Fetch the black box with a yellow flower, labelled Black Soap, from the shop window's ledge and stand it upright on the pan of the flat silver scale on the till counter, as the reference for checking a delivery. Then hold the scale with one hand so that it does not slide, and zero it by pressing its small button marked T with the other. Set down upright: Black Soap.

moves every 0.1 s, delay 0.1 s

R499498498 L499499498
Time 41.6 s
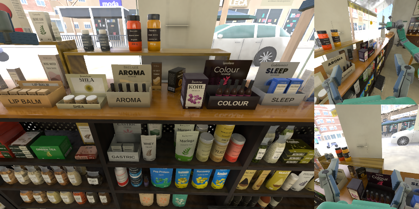C531 R585483356465507593588536531116e657537275 L445504317587507549550479416116e355503217

R499496498 L499497498
R499491498e500492500 L499491499e500493502
R499483498e500485500 L499484499e500485502
R499477498e500479501 L499477498e500479501
R499473499e499475502 L499474498e501476501
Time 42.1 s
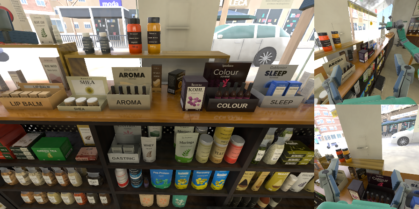C531 R584483356465507593588536531116e657537275 L445504317587507549550479416116e355503217

R499471499e499474501 L499471498e502475501
R499474498e499476501 L500475499e501477501
R499477498e500479500 L500477498e501479501
R499480498e500481500 L499480498e500481501
R499479498e500481500 L499480498e500481501
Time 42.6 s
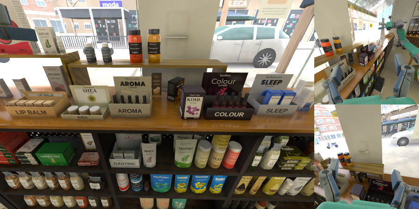C531 R584481356465507593588536530116e657536276 L445502317587507549550479416116e355502217

R499479498e500480501 L499479498e500481502
R499477498e500479501 L499478498e500480502
R499478498e500479500 L499478499e500479502
R499477498e500479500 L499478498e500479502
R499479498e500480500 L499480498e500480502
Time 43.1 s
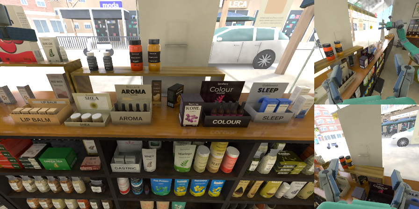C531 R584482356465507593588536531116e657537276 L445502317587507549550479416116e355503217

R499483499e501483499 L499484498e499483502
R499490499e501489499 L499490499e499489502
hold
hold
hold
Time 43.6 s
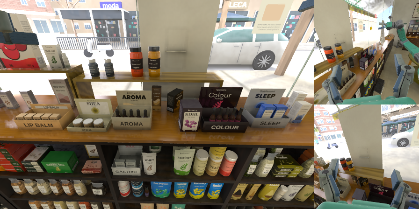C531 R584483356465507593588536531116e657537275 L445504317587507549550479416116e355503217

L499498498
hold
R495506496499498498500 L497505501500498501500
R488519494496495494500 L493514506498496504500
R480533492493493490500 L490524510497493506500
R476541491491491488500 L488529513496492508500
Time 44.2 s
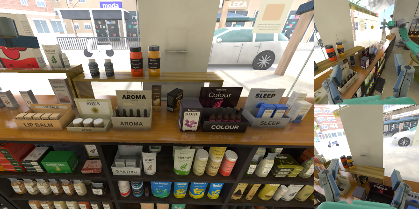C531 R582487355462511592588533533116e657538275 L444507318585510552552479417116e355502217

R474545490490489487500 L487533515496491508500
R474545489490489487500 L486533516496490509500
R474546489490489487500 L486534514495490509500
R474545489490489487500 L484533513495490509500
R474545489490489487500 L483531512496490508500
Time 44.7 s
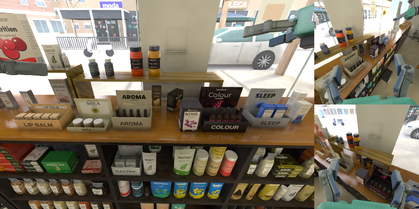C531 R570511351452535580588520544116e657540275 L437524327573526563568482429116e358497218

R473545489491489486500 L482529510497489508492
R474545490491490486500 L482526507497488507500
R474546489490490487500 L483522505498487505486
R475545489490489487500 L484519504499486504500
R475545489490489487500 L484519503499486504495
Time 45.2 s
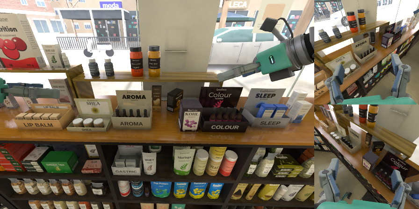C531 R558533347450557565582508556116e655535280 L429538332557538573581488443108e362492220

R475545489490490487500 L482518503499486504500
R475545489490490487500e481484528 L481518503499487504494
R474545490491489487500 L481518502499487504500
R474545490491489487500 L481518501499486504494
R475544490490490487500 L480518501499486504500e507495511
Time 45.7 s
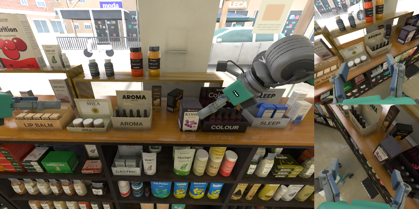C531 R545559342456579543571502570116e646527293 L420549335535542584593493465090e364490222

R476544489490490487500 L481518501499487504500e508496513
R479539490492491488500 L484515501500488503500e507498513
R484530492494493491500 L487512501500491502500e505499512
R490516495496495495500 L492506500500494502500e503499509
R496506496 L497501498500497501497
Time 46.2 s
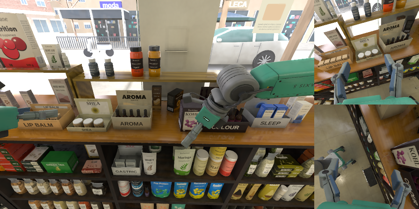C531 R532583337471593521557499582116e630520308 L411559336511545589599499488084e367489226

hold
hold
hold
hold
hold
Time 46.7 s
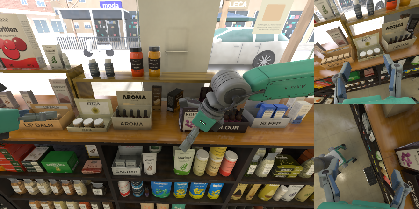C531 R531585336472594519555500583116e628520310 L410560336508545589600500491081e367489227

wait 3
R500497498 L500498499
hold
R501497498 L500497498
hold
hold
L500499499
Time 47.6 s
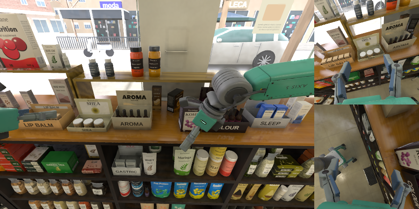C531 R531584336471594519555500583116e629520310 L410560336508545589600500491081e368489227

R499499499e494491500
Re491476496
Re488464492
Re485460490
Re481459489
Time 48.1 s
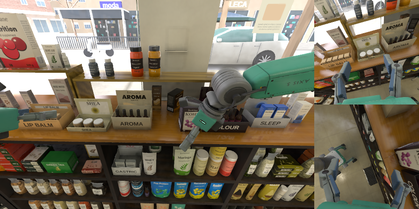C531 R531584336471594519555500583116e626511308 L410560336508545589600500491081e367489227

Re478459488
Re474459487
Re471460487
Re467462486
Re466466486
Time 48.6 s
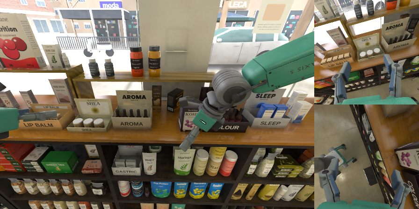C531 R531585336471594519555500583116e615489301 L410560336508545589600500491081e368489227

Re465471486
Re466475487
Re469480489
Re471483491
Re479489494
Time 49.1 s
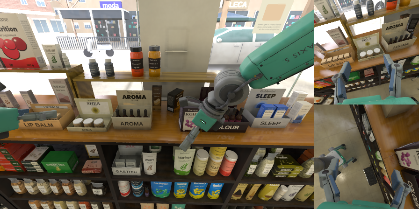C531 R531584336471594519555500583116e598474293 L410560336508545589600500491081e368489227

hold
hold
hold
B500499498
B500494489
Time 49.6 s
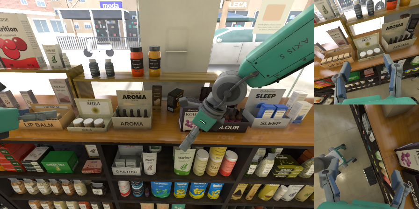C531 R531584336472594519555500583116e592471291 L410560336508545589600500491081e368489227

B501486475
R504499500 B501478460
B500470446
B500464436
B500461429
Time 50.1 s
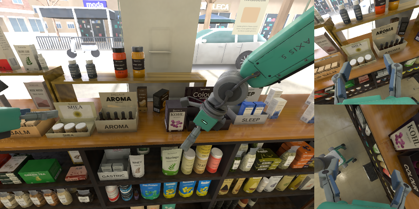C531 R533584337472594519555499583116e597471291 L412560336509545589600499491081e372488229

B500460426
L500498498500500500500 B499461426
B499463429
B499466435
B500471445
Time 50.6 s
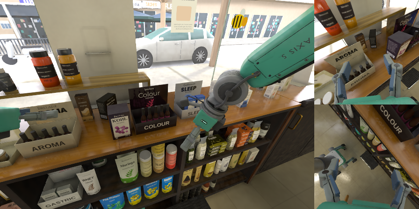C531 R531584336471594519555500583116e593471290 L410560336508545589600500491081e368488227

B500477457
B500485471
B500493486
hold
hold
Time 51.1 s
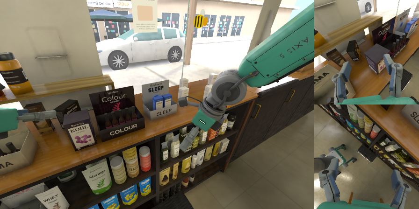C531 R530585336471594519555501583116e589471290 L409559335508545589600500491081e365489226

hold
hold
hold
hold
hold
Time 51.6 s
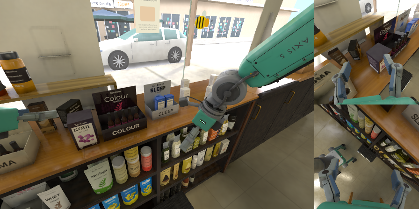C531 R531584336472594519555500583116e593471291 L410560336509545589600500491081e368489227

hold
hold
hold
L492506506500498499500
L483514513500497499500
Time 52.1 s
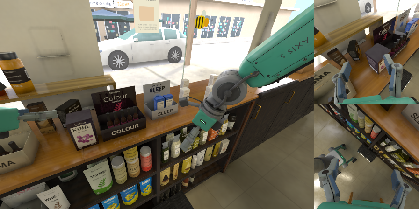C531 R531584336471594519555500583116e592471291 L410560336508545589600500491081e368489227

L477522519501496498500
L474525522501495498500
L474526524501494498500
L477525524501494499500
L481526524501494499500
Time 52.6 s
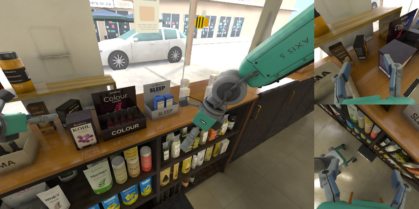C531 R531584336472594519555500583116e593471290 L397573348502544590600496500081e363501235

L485525525501494499500
L490524524500494500500e508518530
L494521523500494501500e512515531
L498519521501494502500e513515530
L500519520501494502500
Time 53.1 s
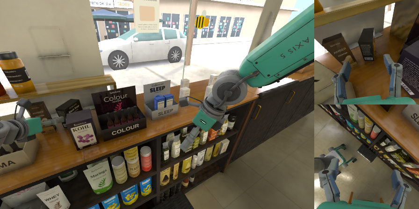C531 R531584336472594519555500583116e593471290 L391586361492544590599496510081e364511249

L501518519501495503500
L502517519501495502500
L502514515501496502500
L501510511500497501500
L501504505500498501500
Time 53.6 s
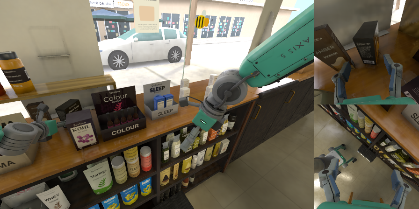C531 R531584336472594519555500583116e593471290 L391596370483542589598500519081e371519261

hold
hold
hold
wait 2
L503501503501498499500
L505503508501497498500
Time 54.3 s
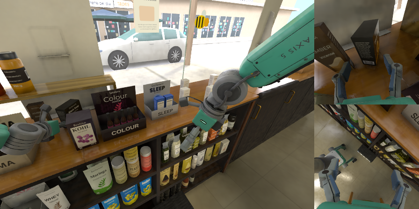C531 R531584336471594519555500583116e593471290 L391597371482542589598500520081e372520263

L505505512
L503505513
L500503512
L497501511500502500500
L496501511499503500500
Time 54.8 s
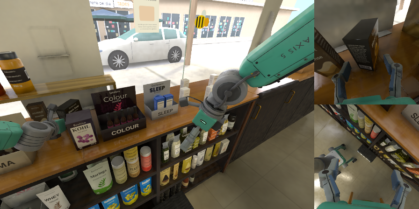C531 R531584336471594519555500583116e593471290 L392599378480542589597498523081e376524268

L497501511499503501500
L497501511499503501500
L497501510499503501500
L497500508
L498499506500501500500
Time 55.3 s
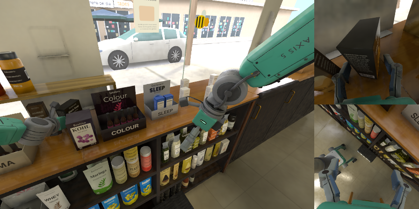C531 R531584336471594519555500583116e592471290 L390601384484543589598500518081e377526270

L499499503500501500500
hold
hold
L501498498500500500462
hold
hold
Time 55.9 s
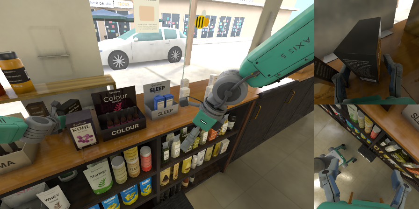C531 R531584336471594519555500583116e593471290 L389601386486543589599500516081e378527271

hold
L500498499
hold
hold
hold
L500498499501500500494
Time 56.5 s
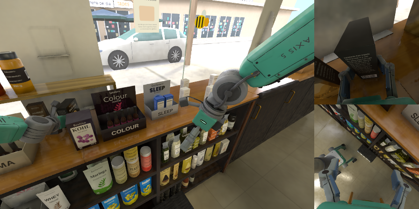C531 R531584336471594519555500583116e593471290 L389601386486544589599500516049e378527271

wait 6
L501498499
hold
hold
L502494494500501500500
L502490488
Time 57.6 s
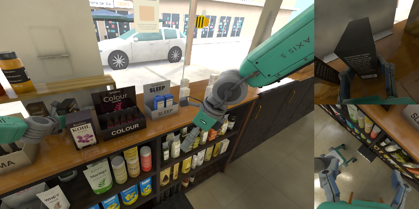C531 R531584336471594519555500583116e593471290 L389601386485543589599500516049e378528271

L502486482499502500500
L502485477499504500500e491484487
L503484475499505500500
L504485474499505500500
L505486472499505500500
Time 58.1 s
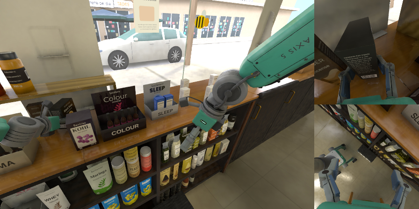C531 R531584336471594519555500583116e593471290 L391595376491545589600500510049e373520264

L505486471499505500500
L506486469499506500500
L507485468499506500500
L508484468499506500500
L508481468499507500500
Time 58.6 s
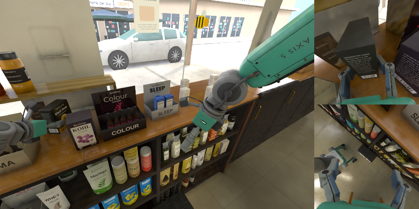C531 R531584336471594519555500583116e593471290 L394589360500547588600500500049e365513252

L507475470501507500500
L505468473502507500500
L503460480503506501500e497480471
L504454486504505501500e501478474
L514451489505507500500e503480478
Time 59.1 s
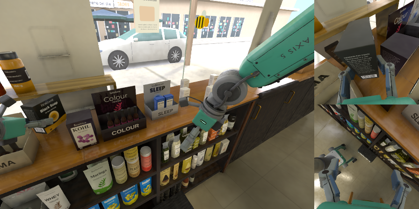C531 R531584336472594519555500583116e593471290 L396576348509545589599501489049e360505235

L526454490505509499500
L539466488503511499500
L549480486501513499500
L554492485500514500500
L554500483500514500500
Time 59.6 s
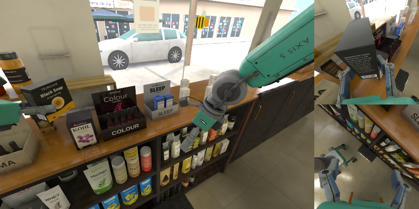C531 R531584336472594519555500583116e593471291 L414557341527540588595501470049e362496227

L554507481499514500500
L550510481498514500500
L541510484498512500500
L530508487499508500500
L516504492500504500500
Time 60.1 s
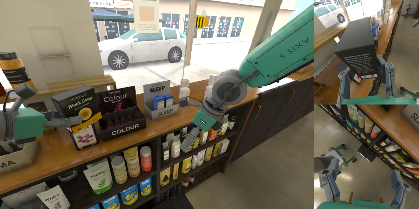C531 R531584336472594519555500583116e592471290 L438562332546543578586500449049e364498234

L505500496500502500500
hold
hold
hold
B500498497
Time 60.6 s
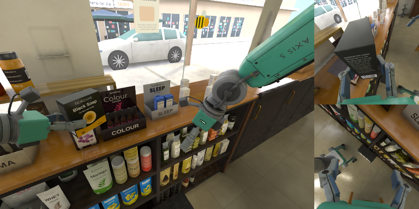C531 R531584336472594519555500583116e593471290 L441563331548543576585500447049e364498235

B499497491
B498495484
B497494478
B496492471
B495490465
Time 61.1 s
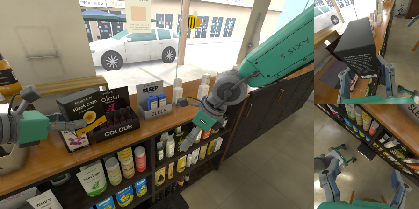C531 R532584336472594519555500583116e592471291 L441563331548543576585500447049e364498234

B495489459
B494487453
B493486447
B492484442
B492483437
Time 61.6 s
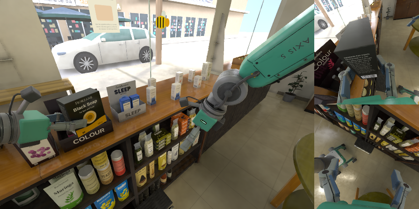C531 R532584336472594519555500583116e594471290 L441563331548543576585500447049e365498235

L502498499 B491482432
B490481429
B489480425
B489479421
B489478418
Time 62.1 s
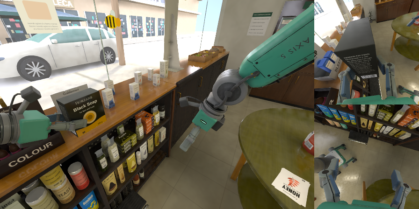C531 R531584336471594519555500583116e590471293 L441563331548543576585500447049e363498231

B489477417
B488477415
B487477413
B487477412
B488477412
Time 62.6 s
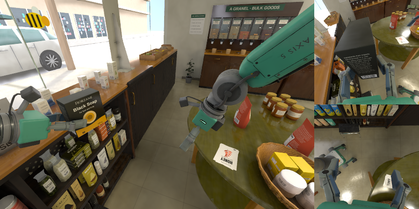C531 R531584336471594519555500583116e593471290 L441563331548543576585500447049e364498235

B488477412
B488477413
B488477414
B488477416
B489478419
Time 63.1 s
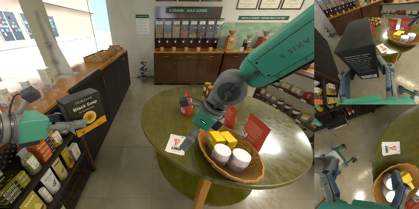C531 R531584336471594519555500583116e589471293 L441563331548543576585500447049e362498231

B489479421
B489480424
B490481428
B491481431
B492483437
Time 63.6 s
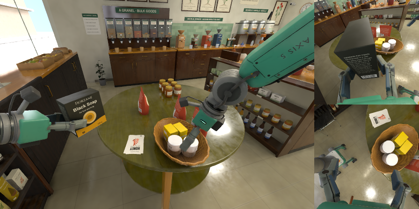C531 R531584336471594519555500583116e592471290 L440563331548543576585500447049e364498235

B492484442
B493486447
B493487452
B494488458
B495490463
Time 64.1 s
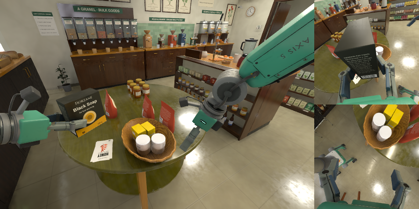C531 R531584336471594519555500583116e592471290 L440563331548543576585500447049e363498235

B497492470
B497494476
B498495483
B499497490
B500499495
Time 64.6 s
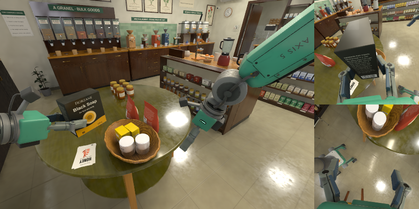C531 R531584336471594519555500583116e591471291 L440563331548543576585500447049e363498235

B504498494
B510495487
B518491478
B524486469
B531482460
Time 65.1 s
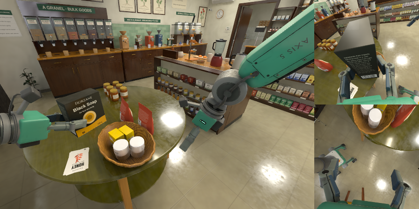C530 R531584337472594519555499583116e593471291 L441563332548543577585500447049e365499234

B537479452
B542476444
B546473438
B551470432
B555468427
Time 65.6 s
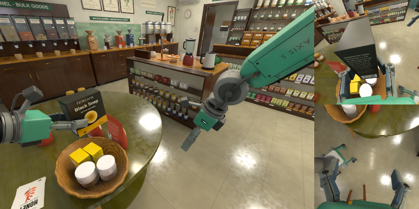C531 R532584337472594519555500583116e592471290 L442563332548543576585500447049e365498230

B557466422
B560463419
B561462417
B562462416
B562462415
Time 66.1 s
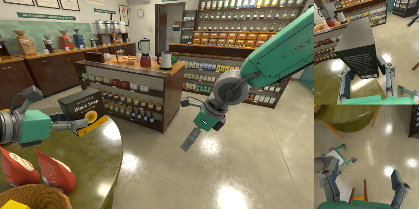C531 R532584336472594519555500583116e592471290 L442563332548543576585499447049e365498228

B562462416
B561463417
B558465422
B556466425
B552469430
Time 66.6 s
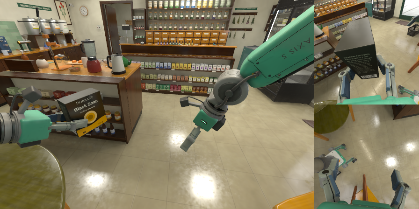C531 R532584336471594519555500583116e591471289 L441563331548543576585500447049e364498228

B548472435
B543475441
B538478449
B532482458
B526486466
